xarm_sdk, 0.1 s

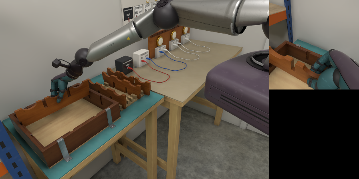R 640 494 109, -16 41 -90, 92 39 1, 8, tips 15 32 124, 21 56 126, 4 55 125, -12 52 122, -27 51 109. Camera -140 521 549, 76 -41 -51, -50 -86 -6
arm.set_servo_cartesian([640.2, 493.6, 108.9, 179.1, -26.3, 113.5])
arm.set_gripper_position(70)
arm.move_thumb(15.0, 32.4, 124.5)
arm.move_index(20.9, 55.8, 125.8)
arm.move_middle(3.8, 54.7, 125.2)
arm.move_ring(-12.3, 52.5, 122.1)
arm.move_little(-27.2, 51.2, 109.3)

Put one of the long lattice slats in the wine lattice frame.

arm.set_servo_cartesian([640.7, 493.4, 106.4, 179.0, -26.5, 115.0])
arm.set_gripper_position(0)
arm.move_thumb(14.5, 42.3, 121.6)
arm.move_index(21.1, 50.0, 123.9)
arm.move_middle(4.0, 52.6, 124.2)
arm.move_ring(-12.7, 51.3, 121.5)
arm.move_little(-27.9, 51.6, 109.1)
